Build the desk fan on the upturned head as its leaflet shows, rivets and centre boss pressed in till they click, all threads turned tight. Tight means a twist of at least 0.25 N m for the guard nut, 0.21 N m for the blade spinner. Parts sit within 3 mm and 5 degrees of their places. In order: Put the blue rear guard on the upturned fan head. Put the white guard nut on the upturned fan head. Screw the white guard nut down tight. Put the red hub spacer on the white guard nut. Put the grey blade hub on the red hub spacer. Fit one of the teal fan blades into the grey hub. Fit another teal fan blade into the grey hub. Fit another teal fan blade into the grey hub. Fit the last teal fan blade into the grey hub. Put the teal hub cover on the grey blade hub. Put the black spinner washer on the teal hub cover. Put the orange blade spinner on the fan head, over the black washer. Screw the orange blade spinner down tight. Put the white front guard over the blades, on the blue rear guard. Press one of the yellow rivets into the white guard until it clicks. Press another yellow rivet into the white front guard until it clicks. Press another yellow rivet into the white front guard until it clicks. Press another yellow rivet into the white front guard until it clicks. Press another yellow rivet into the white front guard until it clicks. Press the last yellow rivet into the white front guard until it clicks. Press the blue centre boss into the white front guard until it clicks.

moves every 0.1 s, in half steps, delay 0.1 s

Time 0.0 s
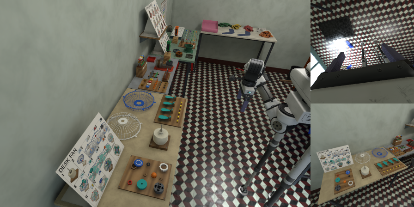C537 R628665471499600500516500599110e667650539

hold
R500494500
R500482500e500482500
R500466500e500464500
R500452500e500454500
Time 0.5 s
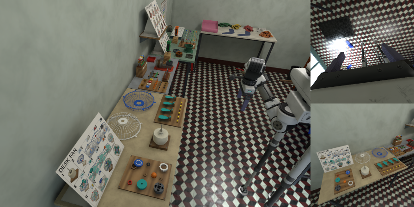C537 R627662471500600500516500599110e667649539

R500448500e500454497
R500452500e500456497
R500458500e500458500
R500458500e500458500
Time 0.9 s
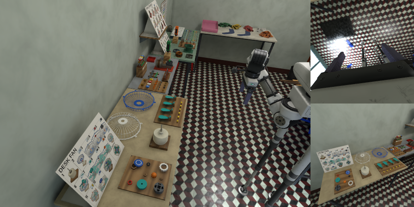C537 R628652471500600500516500599110e667639539

R500460500e500458500
R500474500e501466506
R500490500
hold
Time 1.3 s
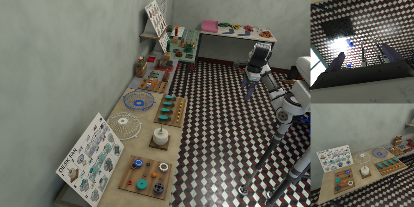C537 R628645471499600500516500599110e667631539

hold
hold
hold
B502500500
B508498502
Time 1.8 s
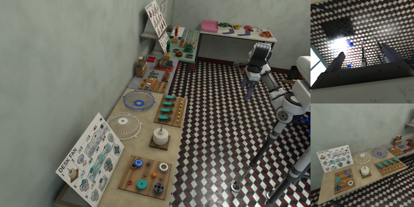C537 R628645471499600500516500599110e667631539

B519496505
B531494508
B542493511
B551491513
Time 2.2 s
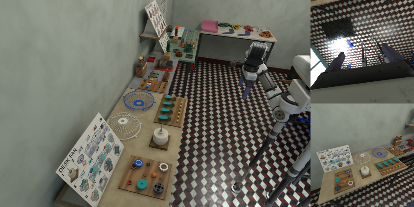C537 R621645472499600500515500599110e659631541

B559490515
B564489517
B567489518
B567488518
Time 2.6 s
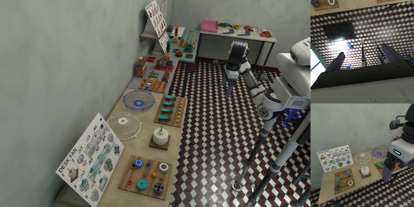C537 R595645473499600500510500600110e626631544

B566489517
B563489516
B557490515
R501500498 B550491513
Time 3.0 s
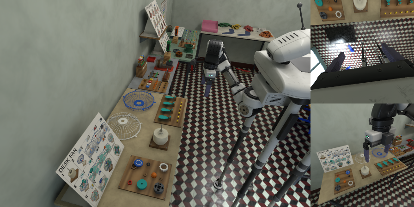C537 R568645474500600500505500600110e596631546

B541493511
B531495508
B519496505
B508498502
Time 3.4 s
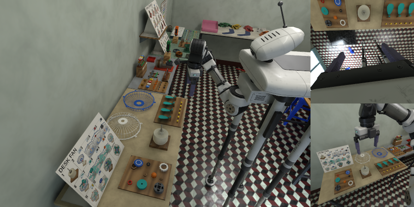C537 R552645473500600500502500600110e581631546

hold
hold
hold
hold
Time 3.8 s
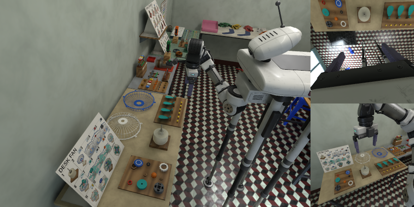C537 R552645473499600500502500600110e581631546

hold
hold
R498490506500500500460e510492500
R494486516500500500460e519488505
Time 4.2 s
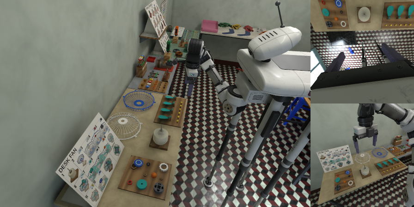C537 R552645473500600500502500600110e582630546

R488502537500504500460e522504521
R480528556500508500500e521526538
R472548575500516500460e525542552
R466558586499524502460e533548558
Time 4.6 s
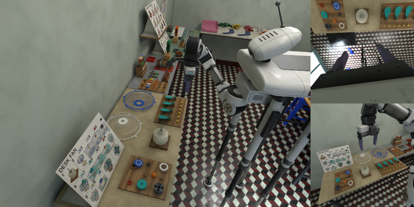C537 R549646480499600500505500600081e585632550

R466564589497534503460e541548557
R467566590497542503460e548544552
R467566590497552503460
R466566589497558503465
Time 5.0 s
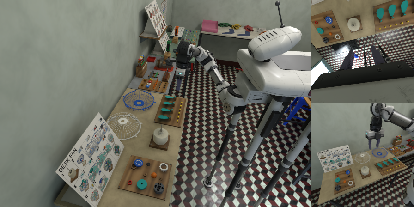C537 R542659498498600498527502596043e593642562

R467566587496558502500
R467568587496558502500
R467568587496560502500
R467568587496560502500
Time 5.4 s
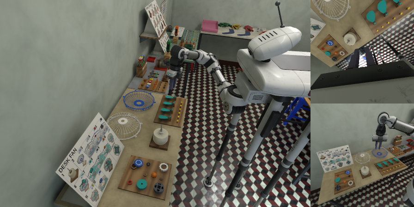C537 R534675519495600496569506573006e605652572

R467568584495560503500
R467570584495558503500e533526517
R467568587494558501500
R467568587494558501500
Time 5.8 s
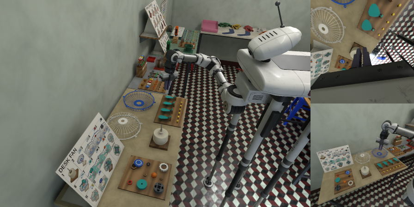C537 R528689537492600495593509537006e611658575

R467570584493560502500
R467572584493560502500
R467570584492560501500
R467570584493558499500
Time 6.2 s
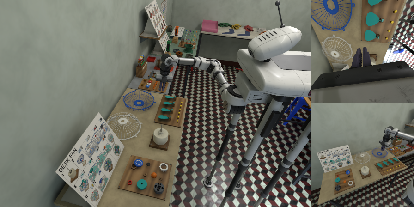C537 R522702553490599493599510499006e613663577

R467572584493558499500
R468572583492558501500
R467572581492560501500
R467572581490558500500
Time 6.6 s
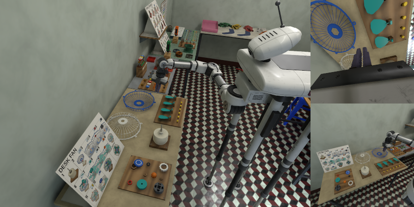C537 R515717571487599491590508457006e612671578

R467574581491554498500
R467574581493548499500
R466576579494540501500
R469576575494530501500
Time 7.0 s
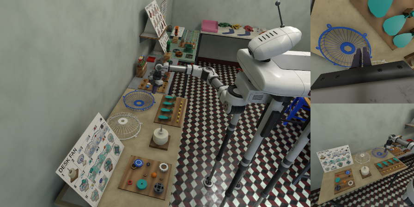C537 R508735591485598490564502423006e603681576

R472570565497518500500
R478564552500510500500
R485552531
R491538514
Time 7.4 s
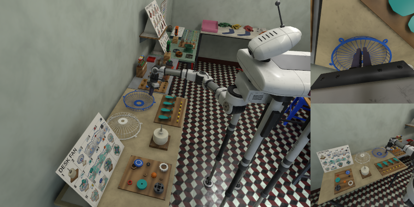C537 R503750604484598489553500415006e594688573

R496520502
R497506500500500500500
hold
hold
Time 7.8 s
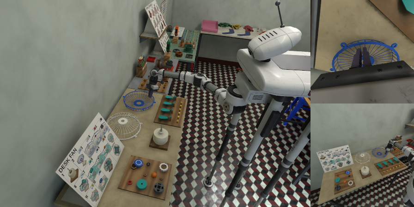C537 R502753605484598490553500415006e593689572

hold
R500498500
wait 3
R499502502
R501504506500500503500
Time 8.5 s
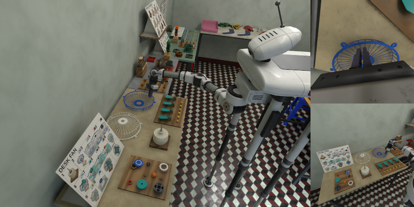C537 R502753605484598490553500415006e593689572

R501506508
R500506510500502503500
R499506507
R501508506
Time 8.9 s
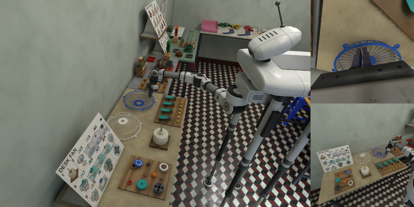C537 R502754606482598490553501415006e593690572

R500510503
R500510500
R498510499
R500512500
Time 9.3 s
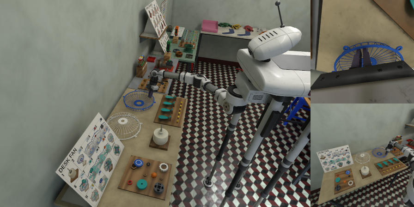C537 R502757607482598490553501415006e593691572

R500512500
R500510500
R500510500
R500512500
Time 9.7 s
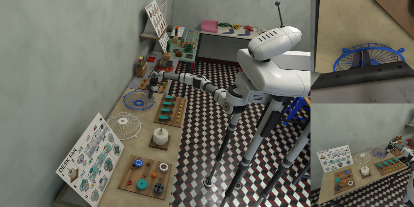C537 R502759607482598490553501415006e593692572

R500512500
R500510500
R500508500
hold
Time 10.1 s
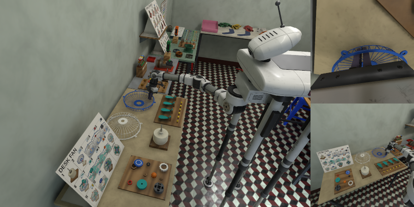C537 R502761607482598490553501415006e592693571

R500502500
hold
hold
R500500500500500500494
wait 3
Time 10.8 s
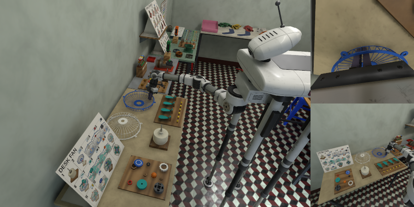C537 R502761607482598490553501415001e592694571

hold
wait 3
R500490500
R500480500
R503464497
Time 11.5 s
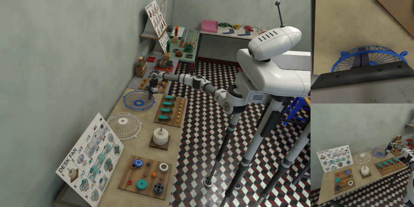C537 R502760607482598490553501415001e592693571

R506456489
R509446476500498503500
R512442463499496502500
R518438450499494502500
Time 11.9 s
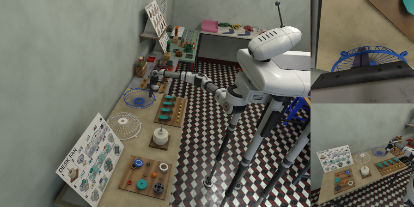C537 R503753604482598490553502415001e596689573

R524438437499490502500
R529440428500488500500
R528442422498486499500
R528446419498484499500
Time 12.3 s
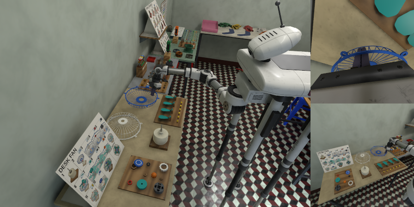C537 R508740592482598490558502419001e606682577

R530450416497484500500
R530452413499484502500
R530456413497484500500
R528458412497482500500
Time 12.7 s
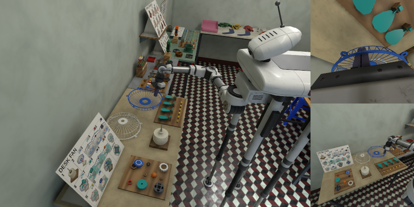C537 R514730575484598488567502426001e613677579

R528460409497484500500
R529462408498484499500
R528464409498484499500
R528466409497484500500
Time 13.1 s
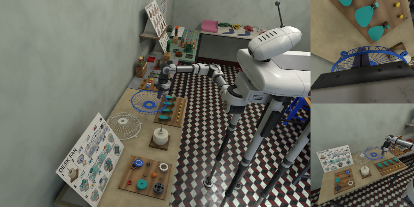C537 R521721553487598487576501436001e617671579

R529468408499484502500e498494499
R531470406499484502500e494494498
R529474405497484500500e490488497
R528478409497486500500
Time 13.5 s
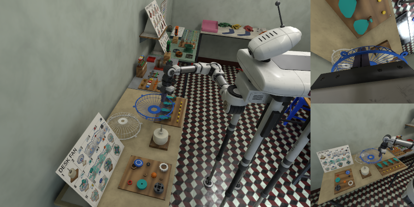C537 R526715536488598486583502444001e616669578

R528482412497488500500
R528486419497492500500
R524492429497494500500
R521502443
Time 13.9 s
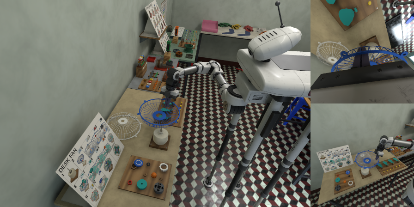C537 R533711516489598484587501451001e612665577

R517508454
R510514472
R506516487
R501512496
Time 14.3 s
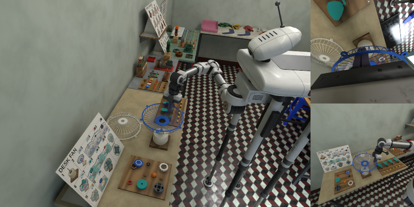C537 R536714508490598484588501452001e610665576

hold
hold
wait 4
R497510500499498502500
R497522500
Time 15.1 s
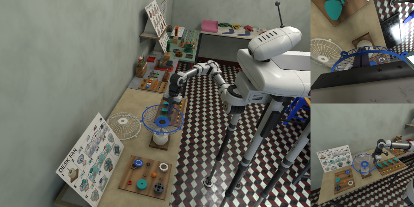C537 R536715508490598483588501452001e609666577

R496538499497498500500
R496550499
R496560499
R500564500
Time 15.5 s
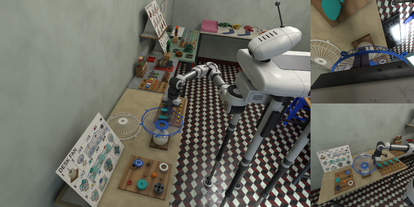C537 R535724508490598483588501453001e609671577

R500558500
R500548500
R500534500
R500522500499500502500
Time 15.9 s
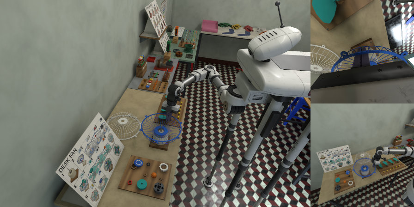C537 R535735508490598483588501453001e608675577

R500514500
R500512500
hold
R500504500
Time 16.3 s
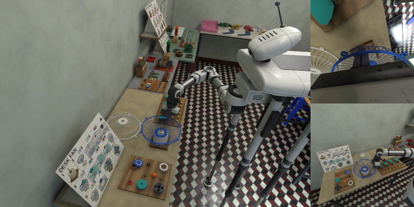C537 R535739508489598482588501453001e608677578

hold
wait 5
R500504500
hold
R502506501
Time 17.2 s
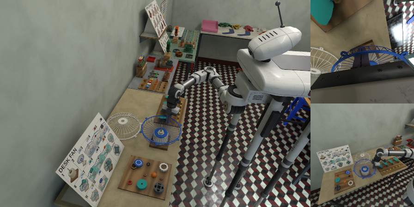C537 R535739508489598481588501453001e609678578

hold
hold
hold
hold
hold
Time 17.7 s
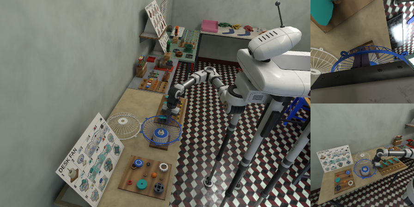C537 R535739508489598482588501453001e609678578

hold
hold
R500500500499500502500
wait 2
R500498500
R500500500501500498510
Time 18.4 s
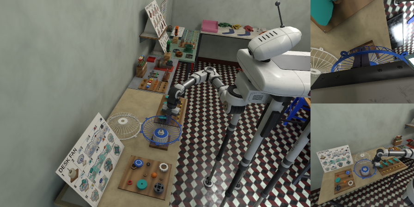C537 R535739508489598482588501453001e610678578

R500500500501500498507
hold
hold
hold
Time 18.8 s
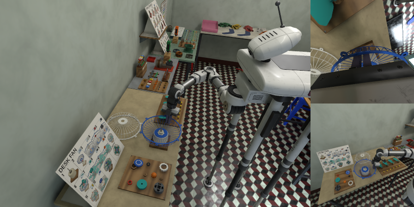C537 R535739508489598482588501453006e609678578

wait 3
R500496500
R500488500
R500474500
R500460500
